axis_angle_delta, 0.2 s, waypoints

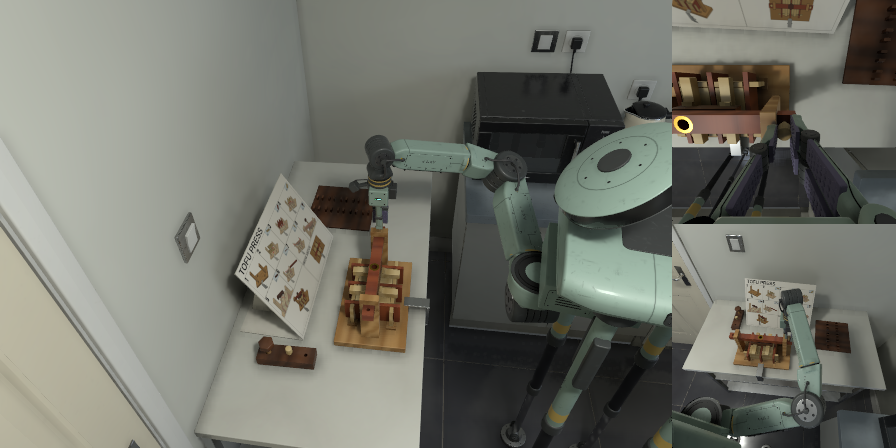R 660 -176 208, 0 0 -100, 16 -99 0, 15. Base. Camera 368 864 1227, 28 -67 -69, -94 -32 -7

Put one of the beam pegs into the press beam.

position: 0.0 0.0 0.0; rotation: 0.23 0.34 -0.91 0.4; gripper: 2.5
base: 0.0 0.0 0.0
